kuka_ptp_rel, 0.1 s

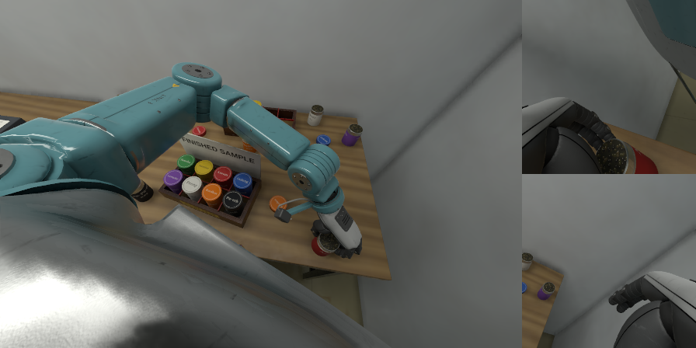R joints 120 31 -60 102 82 -114 66, 452 -137 455, 0 0 -100, 100 0 0, 96, tips 15 -12 123, 21 106 124, 4 106 125. L joints 85 22 -99 121 70 -47 5, 294 -53 65, 0 0 -100, 12 99 0, 45, tips 15 -17 124, 21 -77 125, 4 -77 125. Torso joints 306. Base. Head 31 57. Camera 129 37 508, 47 29 -84, 52 -85 0

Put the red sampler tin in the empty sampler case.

L: PTP_REL {A1 0.66, A2 0.06, A3 0.58, A4 0.41, A5 0.84, A6 -0.45, A7 0.15}
L: GRIP(30.4)
L: SET_middle({middle_x 0.4, middle_y 1.6, middle_z 0.1})
